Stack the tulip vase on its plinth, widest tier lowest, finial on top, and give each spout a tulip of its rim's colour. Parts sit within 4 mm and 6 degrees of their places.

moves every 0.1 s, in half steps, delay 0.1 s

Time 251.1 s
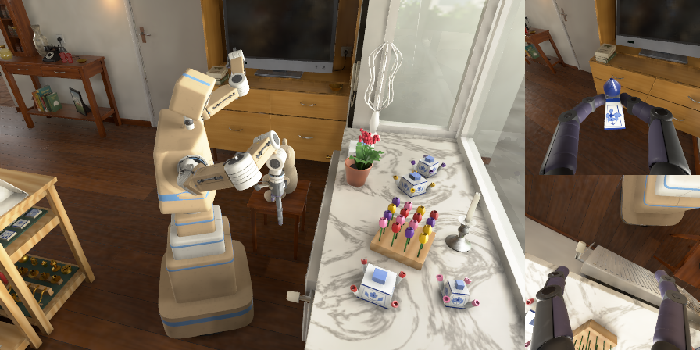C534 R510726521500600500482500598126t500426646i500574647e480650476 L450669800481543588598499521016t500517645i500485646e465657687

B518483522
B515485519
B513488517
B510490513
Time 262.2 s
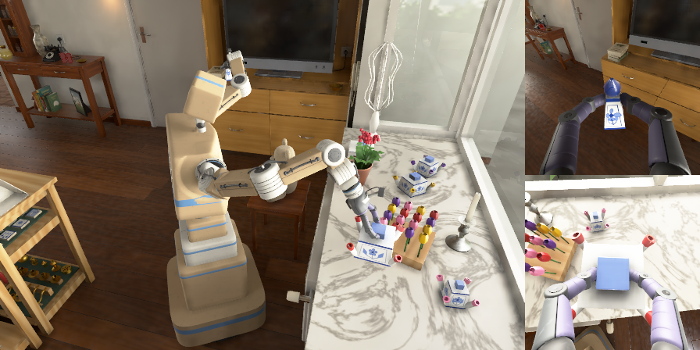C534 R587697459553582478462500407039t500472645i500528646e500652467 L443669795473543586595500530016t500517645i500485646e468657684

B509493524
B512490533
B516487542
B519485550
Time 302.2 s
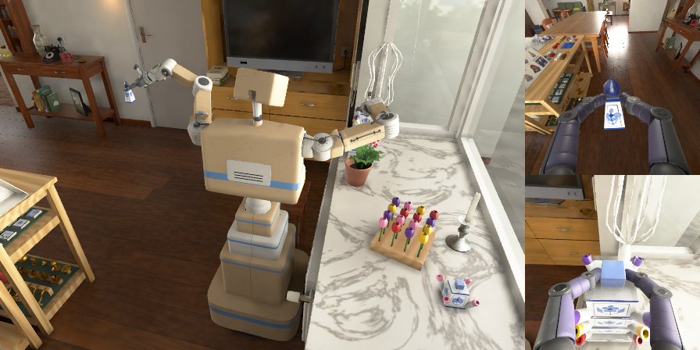C534 R641704704525543587596500473027t500478645i500522646e628669587 L313669715413543523525499597016t500517645i500485646e421657678

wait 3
R499498497t500512496i500481494
Rt500501500i500498500
Rt500498500i500502500
Rt500496500i500504500
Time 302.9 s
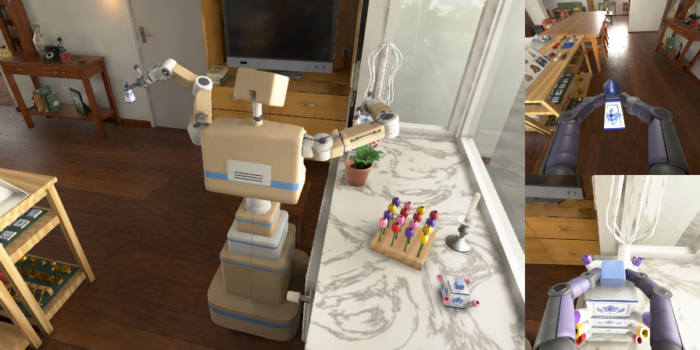C534 R641703704525543587596500473030t500477646i500523646e628669587 L313669715413543523525499597016t500517645i500485646e421657678

Rt500494500i500505500
Rt500494500i500505500
Rt500496500
hold
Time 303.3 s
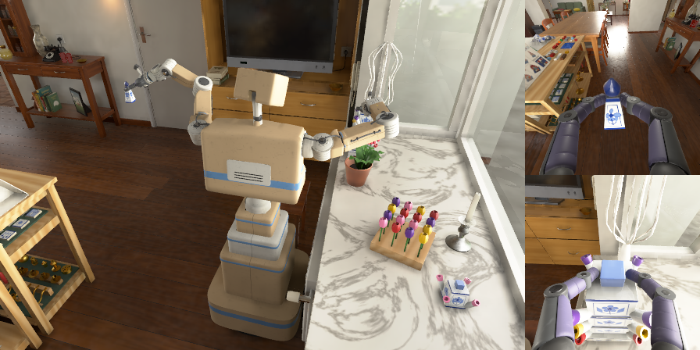C534 R642704704525543587596500472041t500471646i500528646e628669587 L313669715413543523525500597016t500517645i500485646e421657678

hold
hold
R497474491t500501500i500498500
R495454482500502500500t500506499i500492498
R500452478500504500500t500502500i500497500
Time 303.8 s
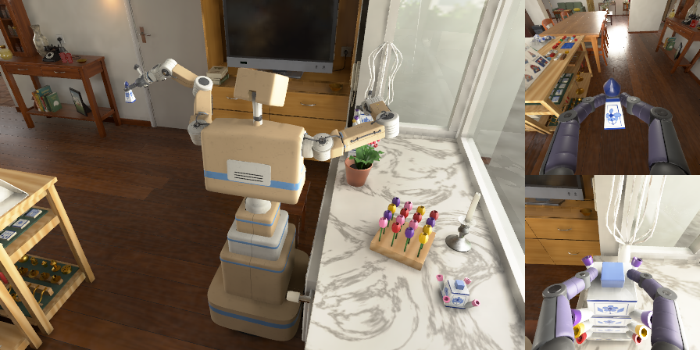C534 R641700703525543587596500472042t500470646i500529646e628669586 L313669715413543523525500597016t500517645i500485646e421657678

R509460475500506500500t500506499i500491498
R528468468500512500500t500499501i500503501
R548474460500518500500i500503501
R568484454500528500500
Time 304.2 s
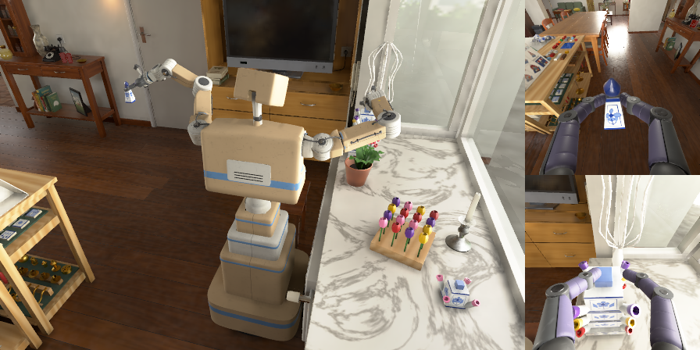C534 R645693697530543585594500466033t500474646i500524646e628666583 L313669715413543523525500597016t500517645i500485646e421657678

R585492455500536500500
R592502462498538499500
R590510476498538499500
R584516493500532500500e491488539
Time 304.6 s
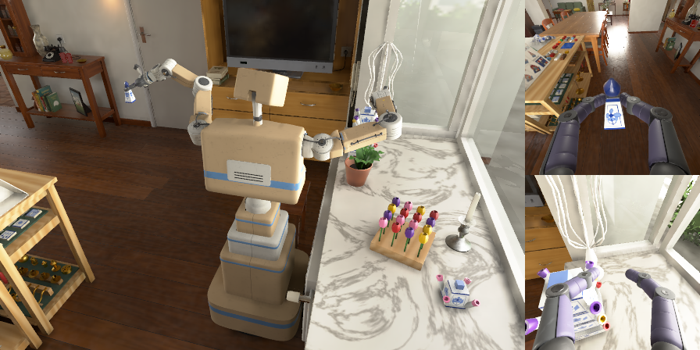C534 R663693689550544575583500445038t500472646i500527647e629667580 L313669715413543523525500597016t500517645i500485646e421657678

R575518506500528500500
R555516515500520500500
R535512516501512498500
R517506511
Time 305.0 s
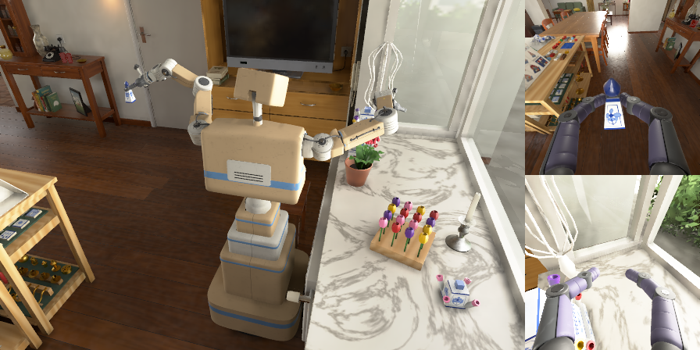C534 R678697690562544565572500431038t500472646i500527647e627665588 L313669716413543523525500597016t500517645i500485646e421657678

hold
hold
hold
hold
B495501494
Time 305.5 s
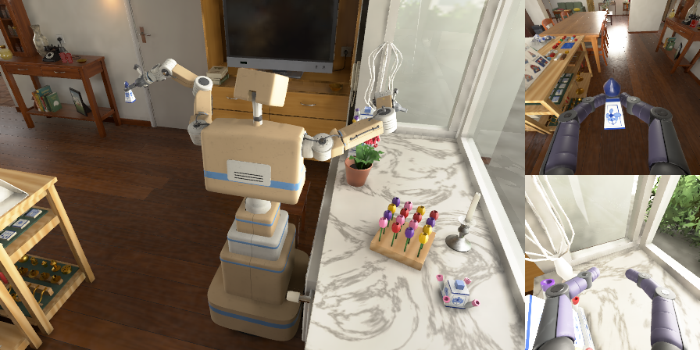C534 R679698692563543564571500430038t500472646i500527647e626665591 L313669715413543523525499597016t500517645i500485646e421657678

B485503484
R499494494500500500500 B473505473
R497492491 B463507462
B455509452
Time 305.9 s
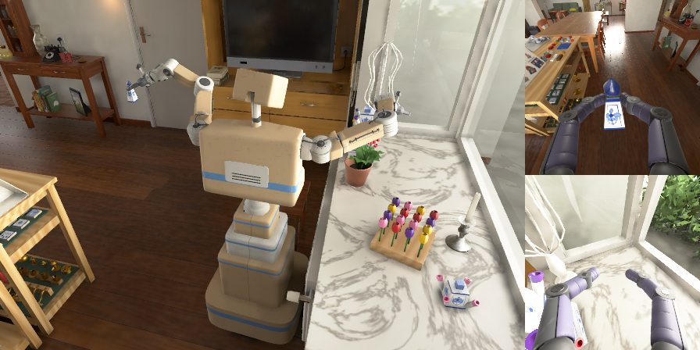C534 R682698678566544561568500427038t500472646i500527647e624665579 L316669718414543527529500596016t500517645i500485646e422657675

B447512443
B441513438
B437514433
B432516429
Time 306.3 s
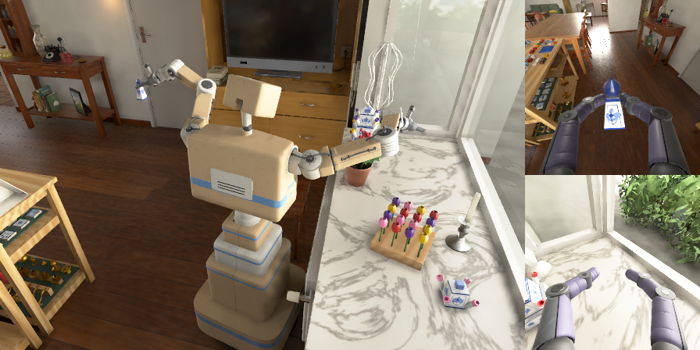C534 R683698627575544550556500417038t500472646i500527647e611665539 L329669724419543540544499590016t500517645i500485646e427657666

B433516430
B433516429
B437515432
B443513439
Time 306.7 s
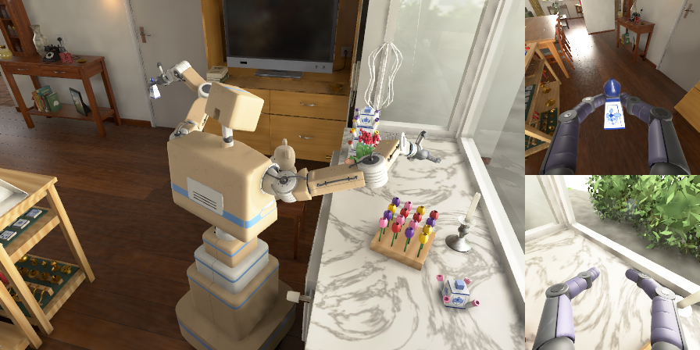C534 R673698561583544534538500407038t500472646i500527647e584665490 L346669729429543556562500579016t500517645i500485646e430657652

B448511445
B457509455
B466507465
B476505475
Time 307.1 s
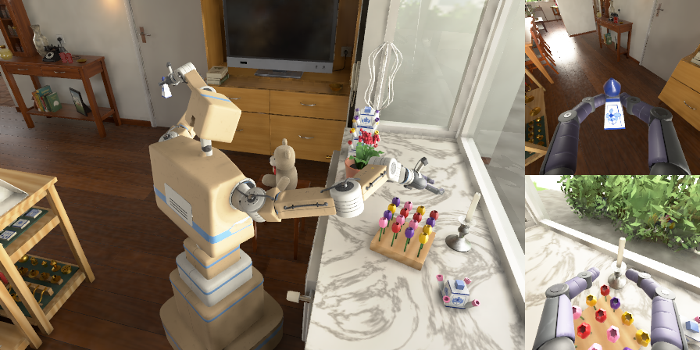C534 R656697512588544520522500403038t500472646i500527647e557665457 L360669731439543566573499568016t500517645i500485646e431657641

B489502487
hold
hold
hold
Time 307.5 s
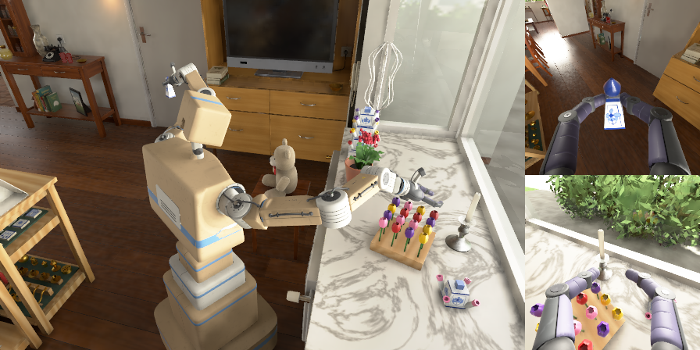C534 R650698499589544516517500402038t500472646i500527647e548665448 L365669731442543569577500564016t500517645i500485646e431657638

hold
R498512477500502500500 L495496497
R504534457500506500500 L498498499
R508552436500510500500
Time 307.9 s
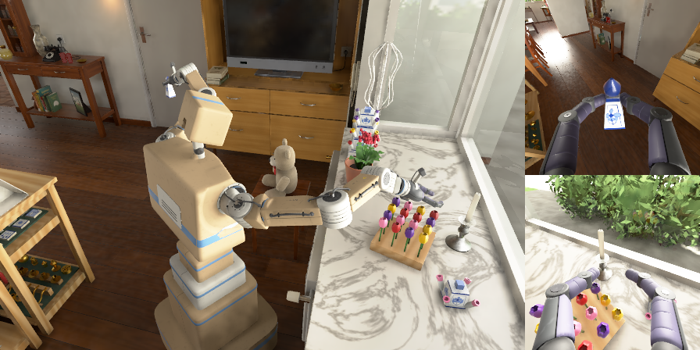C534 R650699497589544515517500401038t500472646i500527647e548666447 L365669731442543569577499564016t500517645i500485646e431657638

R510562423500514500500
R513566415500516500500
R512566417501518498500
R512566417501520498500
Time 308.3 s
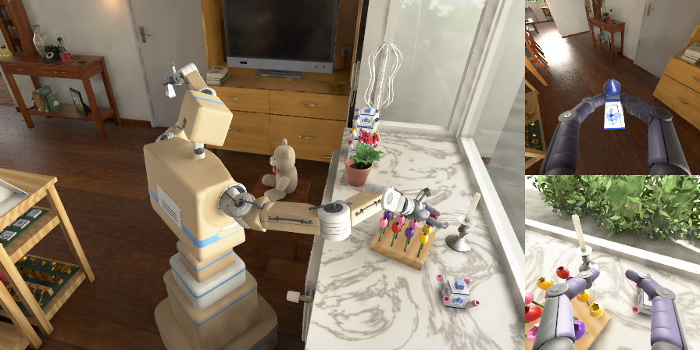C534 R653711482590544507508500400038t500472646i500527647e547672441 L365669731442543569577500564016t500517645i500485646e431657638

R512568417500520500500
R513568418500520500500
R511568421500518500500
R511564428498514499500
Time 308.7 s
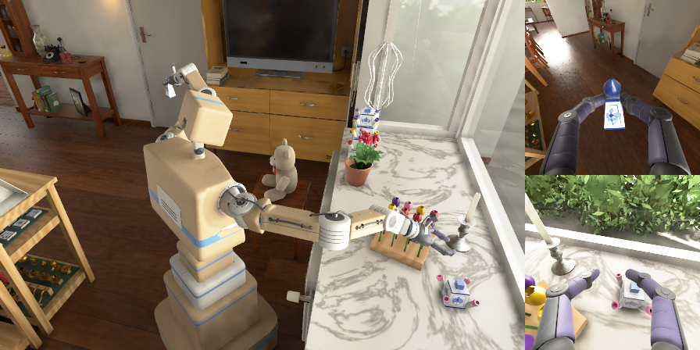C534 R656726465590544494493500400038t500472646i500527647e547679439 L365669731442543569577500564016t500517645i500485646e431657638

R510556442498510499500
R508544459501508498500
R506532476
R503516488500502500500
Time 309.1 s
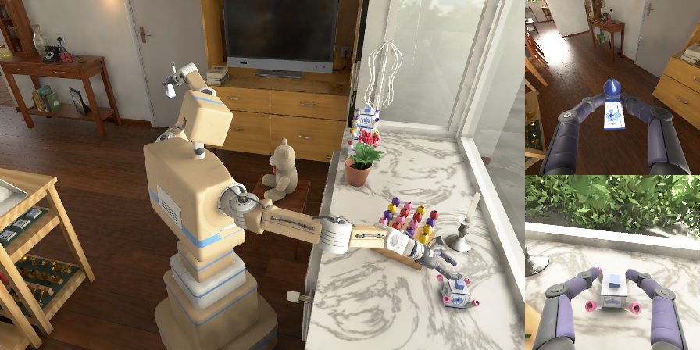C534 R659739452589543486485500401038t500472646i500527647e548685441 L365669731442543569577500564016t500517645i500485646e431657638

R499504494
hold
hold
hold
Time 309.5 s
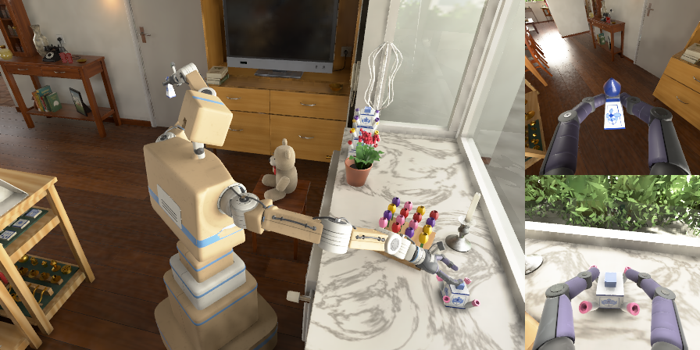C534 R659742450589544486484500401038t500472646i500527647e548686442 L365669731442543569577500564016t500517645i500485646e431657638

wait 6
R506516499
R514534500500502500500
R514542500
R513538499
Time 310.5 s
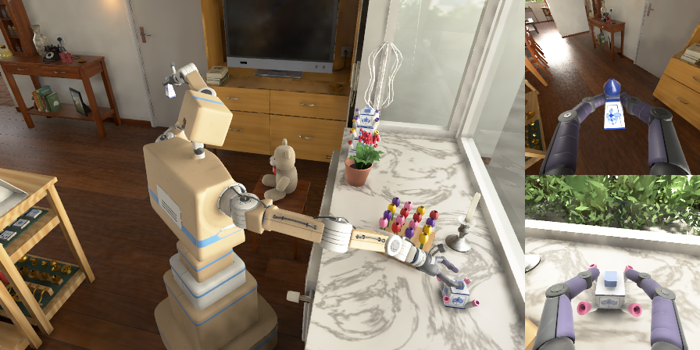C534 R661746450589544485484500401038t500472646i500527647e550689446 L365669731442543569577500564016t500517645i500485646e431657638

R509532497
R507528497
R503514499
R498502499
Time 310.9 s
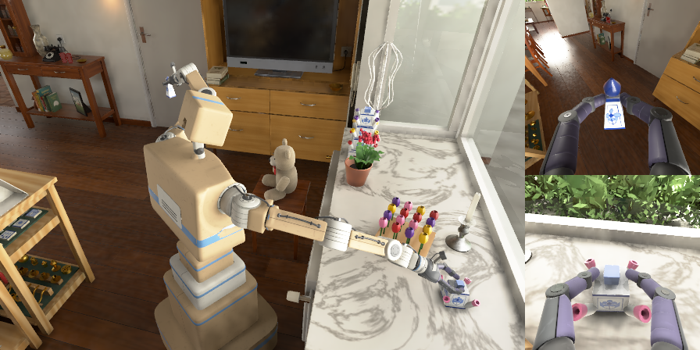C534 R664754450589544485483500401038t500472646i500527647e551697454 L365669731442543569577500564016t500517645i500485646e431657638

hold
hold
hold
Rt500506500i500495500
hold
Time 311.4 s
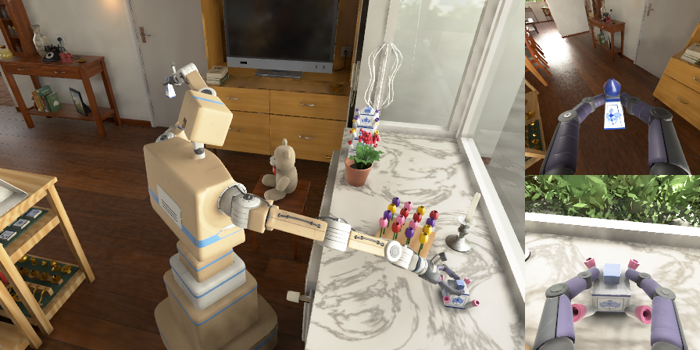C534 R664755450589544485483500401038t500473646i500527647e551698455 L365669731442543569577500564016t500517645i500485646e431657638

Rt500506500i500495500
Rt500506500i500495500
Rt500506500i500495500
Rt500503500i500495500
